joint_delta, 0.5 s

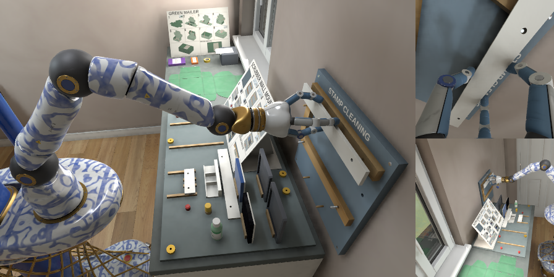R joints 3 33 0 89 -6 -27 5, 818 -31 394, 100 -1 -8, 8 1 100, 70, tips 0 -28 152, 43 25 146, -44 25 148. Torso joints 591. Base. Camera 514 -517 801, 3 74 -67, 100 -8 -4

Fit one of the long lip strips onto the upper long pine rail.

R500520500474501499500485t500509498i498494500m503495500 B500500500
